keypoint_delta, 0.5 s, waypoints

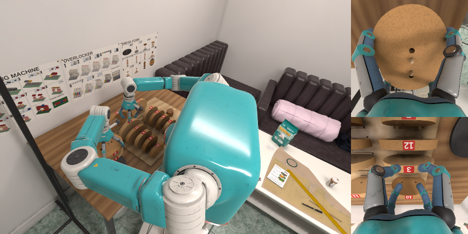R -173 751 839, 0 100 -1, -98 0 -19, 51, tips 0 -32 123, 32 0 123, 0 32 123, -32 0 123. L -243 750 596, 1 100 0, 98 -1 20, 126, tips 0 80 118, 78 0 118, 0 -76 119, -77 0 119. Base. Camera 917, 9 65 76, 99 -13 0

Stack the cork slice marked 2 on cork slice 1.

R500548503t500500499i501500500m500500500r499500500 L497512500507497494505504507t499452507i447509504m496549505r565508500 B500500501
